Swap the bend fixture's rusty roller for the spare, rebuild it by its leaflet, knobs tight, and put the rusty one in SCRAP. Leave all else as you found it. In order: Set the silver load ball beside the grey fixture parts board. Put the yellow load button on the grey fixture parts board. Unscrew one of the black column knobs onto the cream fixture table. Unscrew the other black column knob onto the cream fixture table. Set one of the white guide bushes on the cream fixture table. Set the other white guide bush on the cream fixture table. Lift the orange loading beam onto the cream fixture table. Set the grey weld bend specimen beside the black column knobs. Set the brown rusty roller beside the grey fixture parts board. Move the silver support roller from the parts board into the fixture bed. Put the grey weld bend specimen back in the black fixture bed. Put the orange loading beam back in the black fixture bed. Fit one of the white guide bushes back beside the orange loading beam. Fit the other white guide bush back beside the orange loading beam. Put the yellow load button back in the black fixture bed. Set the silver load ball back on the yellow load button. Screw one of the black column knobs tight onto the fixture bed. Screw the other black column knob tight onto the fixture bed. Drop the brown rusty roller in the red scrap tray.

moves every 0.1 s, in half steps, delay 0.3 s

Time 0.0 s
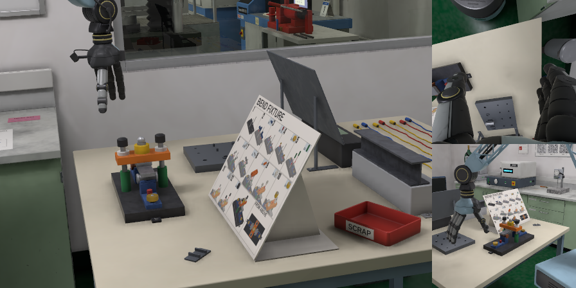C516 R411608776500600500501500600152t500408676i530590678m500590678r470590678e340469718

hold
B505500498
B517500493
B533500486
B546499481
B553499477
R500500497 B555499477
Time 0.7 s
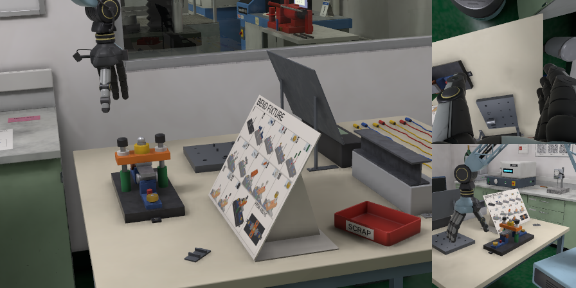C516 R416608775501600500502500600152t500408676i530590678m500590678r470590678e343469717

B550499480
B540499483
R498498501 B525500490
hold
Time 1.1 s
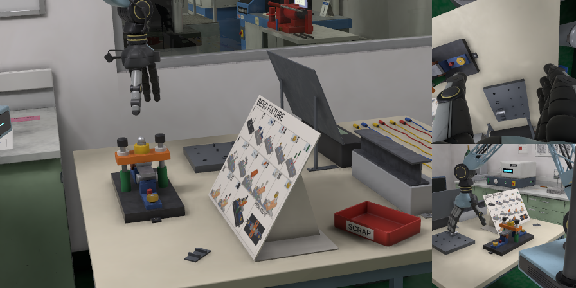C516 R442608764501600500509500600152t500408676i530590678m500590678r470590678e364469711

hold
R496498501
hold
hold
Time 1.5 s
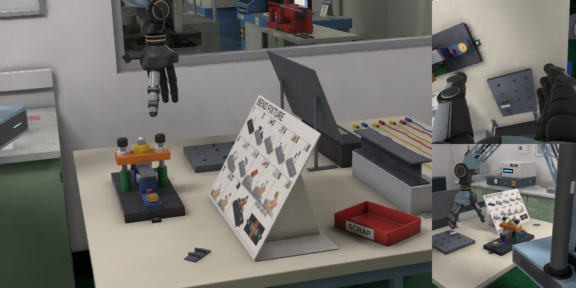C516 R453608759500600500511500599152t500408676i530590678m500590678r470590678e376469708

hold
hold
Ri500504498r500504498
Ri500515493r500515493
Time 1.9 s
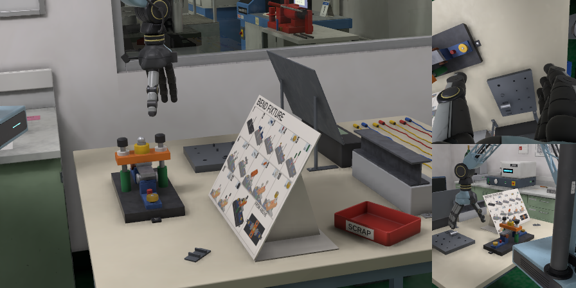C516 R452608759500600500511500599152t500408676i530590678m500590678r470590678e375469708

Ri500524487r500524487
Ri500528483r500528483
Ri500522484r500522485
Ri500512490
hold
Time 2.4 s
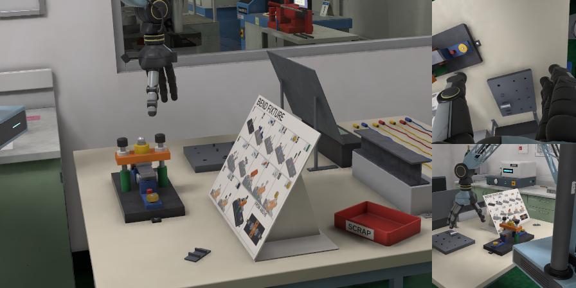C516 R452608759500600500511500599152t500408676i530603672m500590678r470603672e375469708

Ri500505496
Rt500501500i500504496m500499500
R500488490500498500500t500504500m500496500
R498476477t500508500m500492500
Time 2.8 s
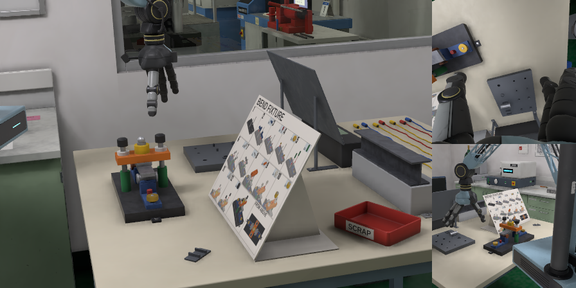C516 R452608759501600500511500599152t500407676i530621661m500590678r470624658e375469708

R495466447500494500500t500510500m500490500
R492466420500488500500t500511500m500490500
R494468401500486500500t500509499m500490499
R494474397500486500500t500507499m500491499
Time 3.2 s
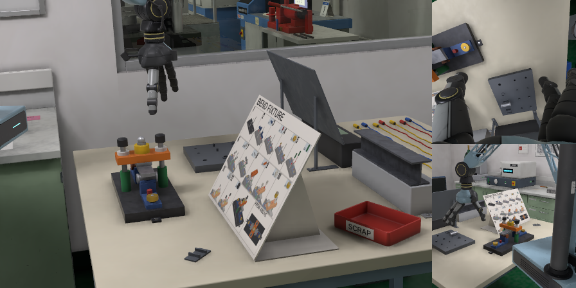C516 R452606757501600500510500599151t500411676i530624657m500586679r470624657e373468707

R494480394498486501500t500506499m500496499
R493482393500486503500t500503500m500497500
R493486393500486503500t500509502i500496503m500479501r500496503
R494486394500486500500t500498500i500501500m500499500r500501500
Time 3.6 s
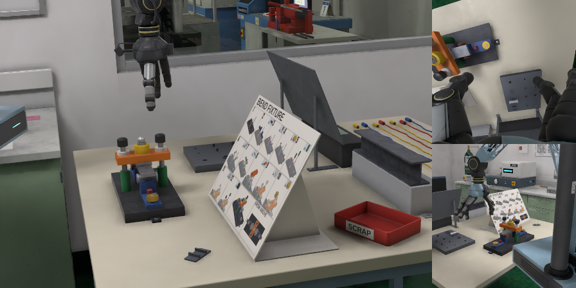C516 R451599738501600500501500600126t500423676i530624657m500572678r470625657e364464700

R492490395500486500500t500500499m500503500r500501499
R491490394498486501500t500501499m500508499
R491494394498486501500t500501500m500505500
R494498397497486500500t500501500m500502500
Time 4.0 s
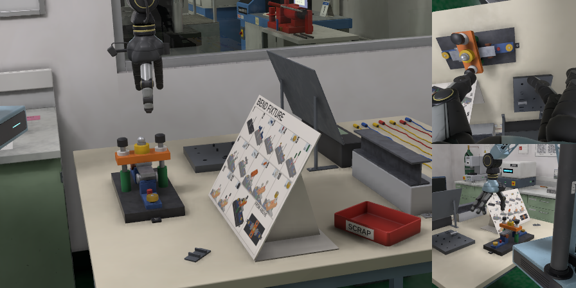C516 R450596716500600501490499600108t500428677i530623658m500560679r470622659e357462694

R495502416497490500500
R497506441498494501500
R498506470500496500500
R499504488
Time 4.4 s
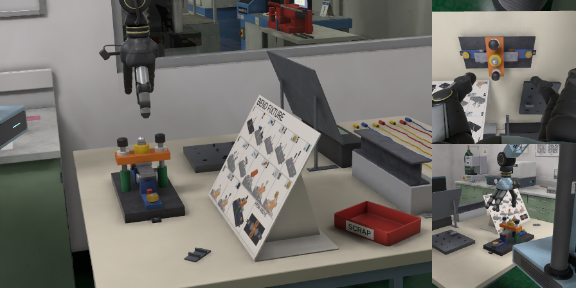C516 R448595694500600500479500598118t500428676i530625656m500569678r470625657e353461689

hold
hold
R501504502t500501500
R498508501498500501500t500505500m500496500
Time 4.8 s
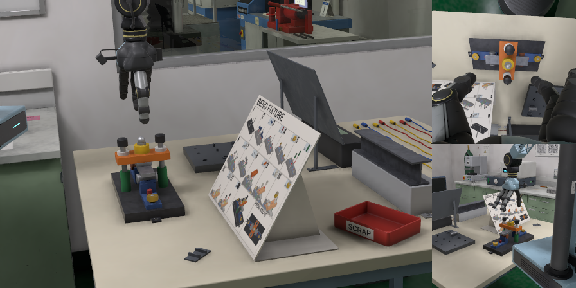C516 R448596685500600501476499597118t500428676i530625656m500570678r470625657e352461687

R500510503t500508500m500493500
R500512503t500511500m500489500
R498512501t500509500m500489500
R498510501t500507500m500488500
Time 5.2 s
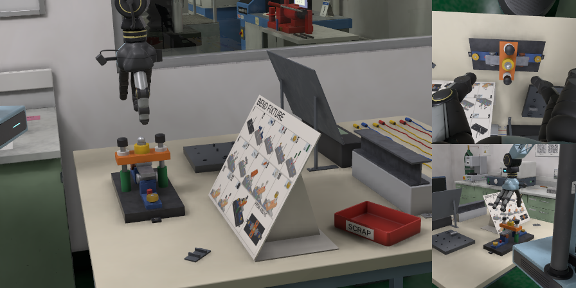C516 R447597686500600500476500597117t500429676i530625656m500569678r470625657e353461687

R500510503t500505500m500489500
R500510503t500505500m500488500
R498510501t500507500m500488500
R498510501t500508500m500488500
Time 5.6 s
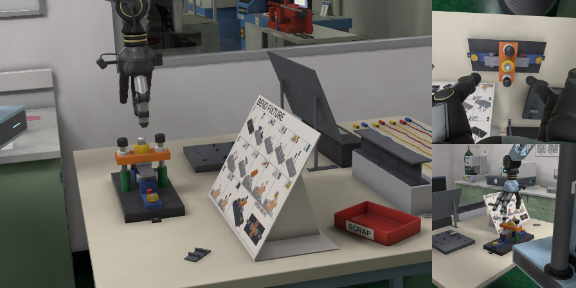C516 R447599686500600500476500597094t500439676i530625656m500556678r470625657e354462687

R500512503t500509500m500488500
R500512503t500509500m500488500
R500510503t500510500m500488500
R498510501t500511500m500495500
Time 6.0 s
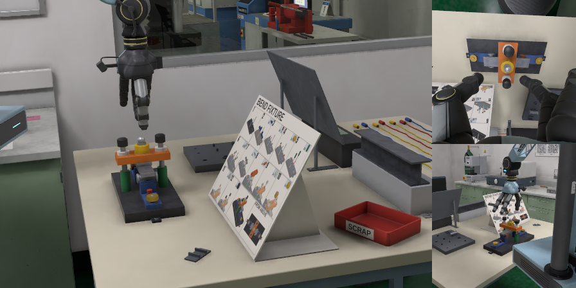C516 R447601687500600500476500597074t500445676i530625656m500543678r470625657e356462686

R498510501t500512500m500495500
R498510501t500512500m500497500
R500510503t500512500
R500512503t500503499i500498502m500494499r500499501
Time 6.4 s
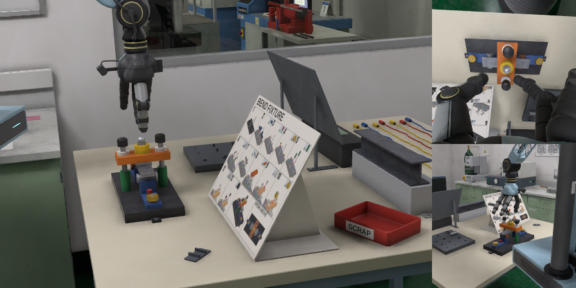C516 R447604687500600500476500597051t500456676i530625656m500530678r470625657e357462686

R501512502499498498500t500501500i500499500m500499500r500500501
R498510501t500503500
R498510501t500503499m500498499
R498510501t500507498i500499500m500492497r500496503
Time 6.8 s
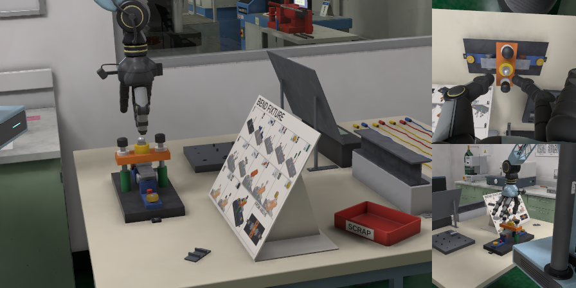C516 R447606688500600500476500597035t500468676i530625657m500526678r470625657e358463685

R500510503t500502500i500505496m500501500r500501499
R500510503i500505496r500504497
R500512503i500505496r500505496
R498512501i500504496
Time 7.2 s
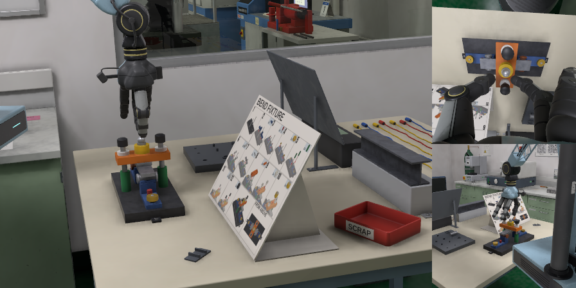C516 R447608688500600499475501597030t500470675i530619662m500523677r470622659e359463685

R498510501r500501499
R500510503i500502498
R500510503i500504496
R500510503i500503497
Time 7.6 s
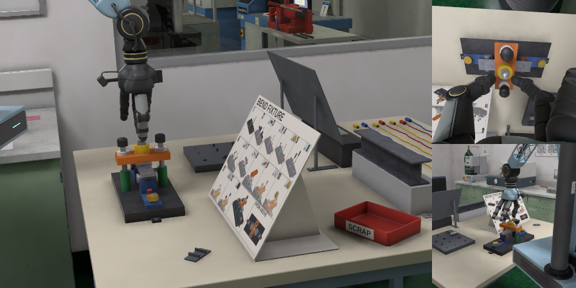C516 R447611688500600499475501597032t500471676i530623659m500526678r470624658e361464685

R498510501i500505496
R498512501t500502500i500503497m500499500
R498512501t500505500m500496500
R498510501
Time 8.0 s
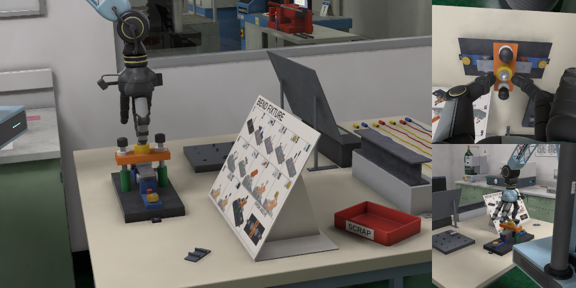C516 R447613689500600499475501597032t500471676i530621660m500526678r470624657e362465684

Rt500505500m500496500
Rt500505500m500496500
Rt500505500m500496500
Rt500505500m500496500
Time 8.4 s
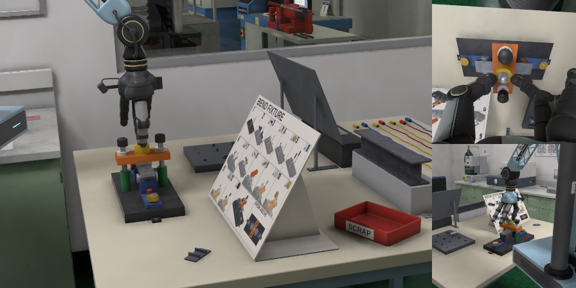C516 R446615689500600499475501597026t500474676i530624657m500523678r470624657e364465684

Rt500501499m500498499
Rt500504498i500497503m500492497r500497503
Rt500507497i500493506m500487495r500493506
Rt500509497i500493506m500485495r500493506
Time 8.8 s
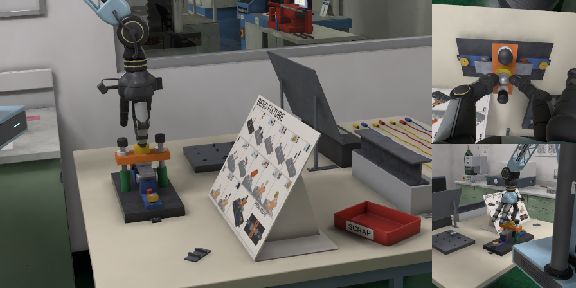C516 R446615689500600499475501597019t500478676i530624657m500521678r470624657e364465684

Rt500506498i500496503m500489496r500496504
Rt500501500i500502498m500497499r500502498
Rt500498500i500505496m500501500r500505496
R500498500i500505496
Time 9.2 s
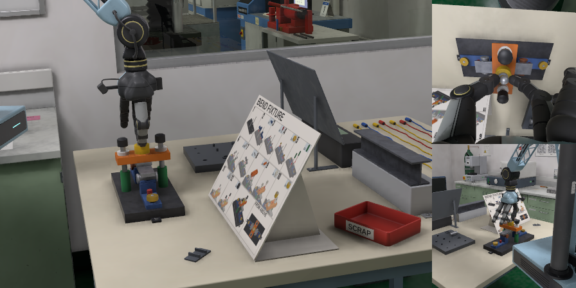C516 R446615689500600499475501597016t500480675i530619662m500520678r470619662e364465684

Rt500498500m500502500
R500496500t500498500
Rt500496500m500504500
Rt500494500m500505500r500502498
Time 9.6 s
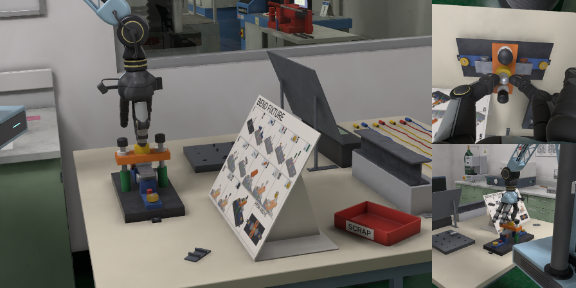C516 R446615689500600499475501597019t500479675i530622659m500521678r470620661e364465684

Ri500501499
Rt500496501r500502498
Rr500504497
Rt500500501i500501499m500498500
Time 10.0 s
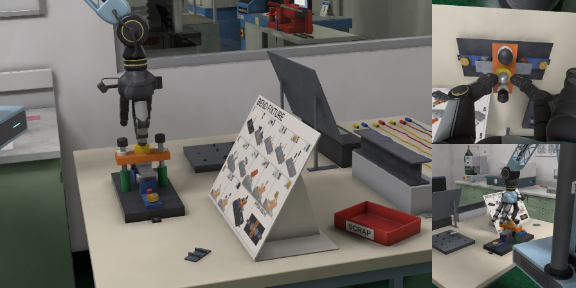C516 R446615689501600499475501597025t500475675i530623658m500524678r470622659e363465684

Rt500505500m500495500r500503497
hold
Rt500505500m500495500
Rt500505500m500495500
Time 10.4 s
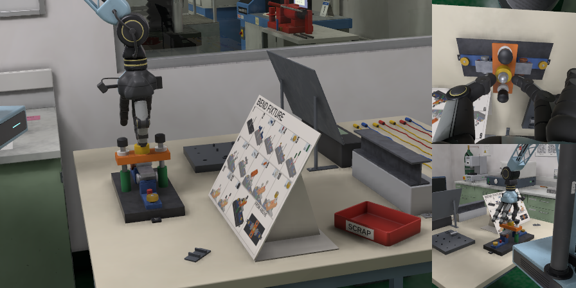C516 R446615689500600499475501597031t500472676i530624657m500526678r470623658e363465684

Rt500505500m500495500
Rt500500499m500495500
Rt500501500m500499500
Rt500504499i500498501m500494498r500498502
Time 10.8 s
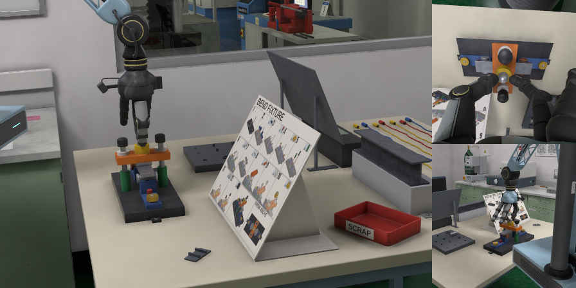C516 R446615689500600499475501597020t500477676i530624657m500520678r470625657e363465684

Rt500508497i500493506m500489495r500493506
Rt500511497i500493506m500485494
Ri500492506r500492506
Rt500510497i500492506r500492506
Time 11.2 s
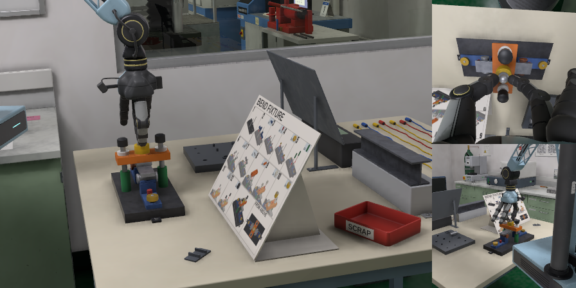C516 R446615689500600499475501597017t500478676i530624657m500518678r470624657e363465684

Ri500492506r500492506
Ri500492505r500492505
Ri500492505r500492505
Ri500492505r500492505
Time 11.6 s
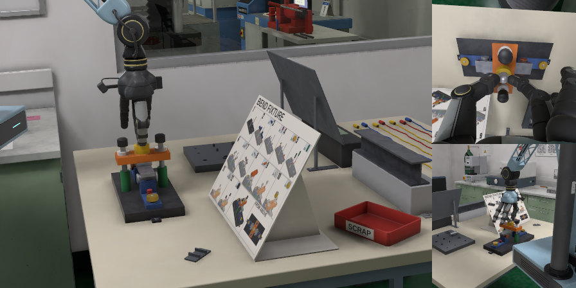C516 R446615689500600499475501597014t500480676i530615665m500517678r470616664e363465684

Ri500492505r500492505
Ri500492504r500492505
R500496500
R500484500i500495502
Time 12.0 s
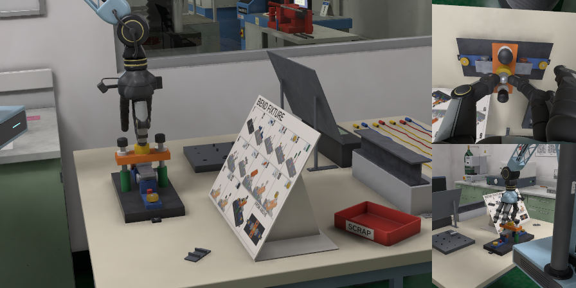C516 R446615689500600499475501597014t500480676i530606671m500517678r470606671e363465684

R502468503
R513454515i500497501
R529450534
R549468559
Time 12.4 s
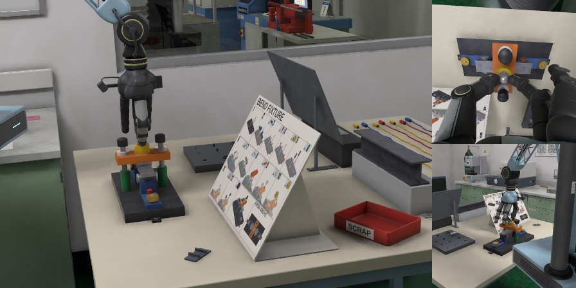C516 R446613689501600499475501597014t500480676i530597675m500517678r470598675e362465684

R563492576
R573516583
R574530585
R571538584
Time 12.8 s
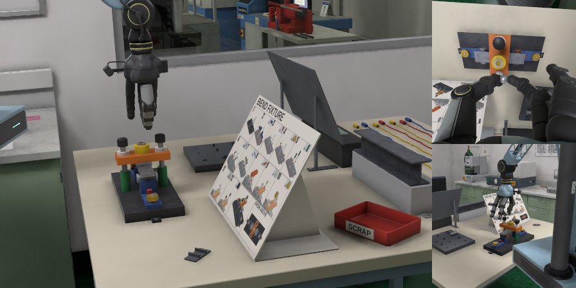C516 R452604696501600499475501597014t500480676i530594676m500517678r470598676e361464687

R570542583
R569546581
R568550579
R565552579
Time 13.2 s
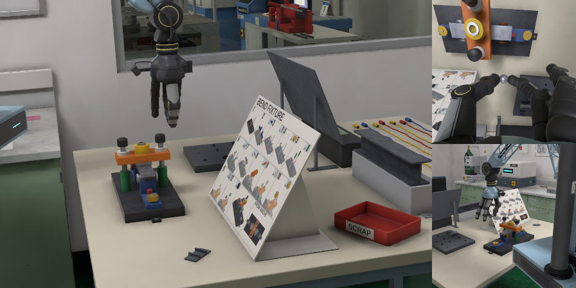C516 R467610713500600499475501597014t500480676i530594676m500517678r470598676e378471690

R567552578
R566556576
R566558576
R563560573
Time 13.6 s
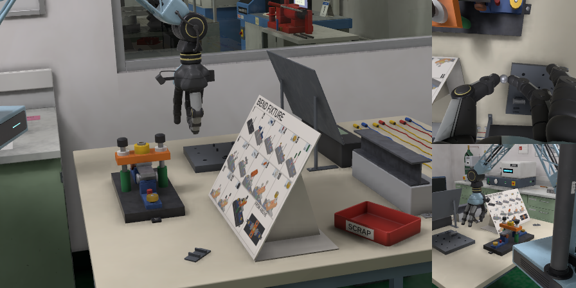C516 R481620730499600499475501597014t500480676i530594676m500517678r470598676e395482696

R557556567
R543548551
R529534531
R514518512
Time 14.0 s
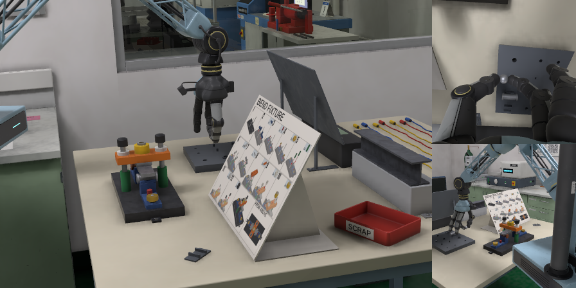C516 R495631746499600499475501597014t500480676i530594676m500517678r470598676e410496705

hold
hold
hold
hold
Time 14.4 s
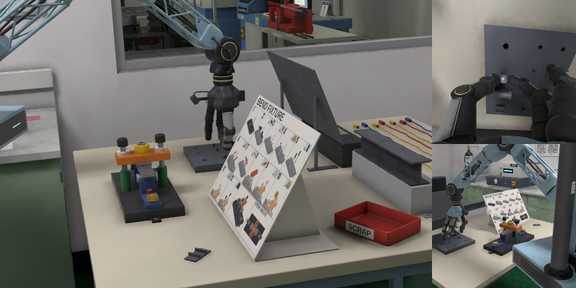C516 R501639754500600499475501597014t500480676i530594676m500517678r470598676e417505710

hold
R502512499
R500526497t500507497m500489496
R500530497t500502499m500496499
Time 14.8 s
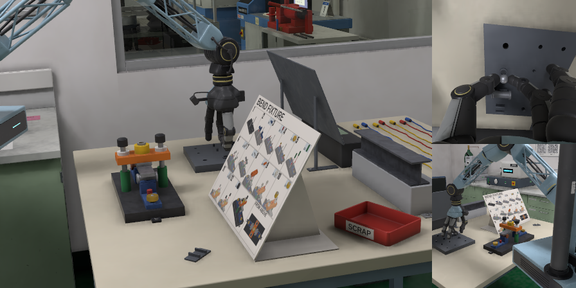C516 R501639754500600499475501597014t500480676i530594676m500517678r470598676e417505710

R499524498t500499500m500501500
R500514500
Rt500499500m500501500
Rt500499500
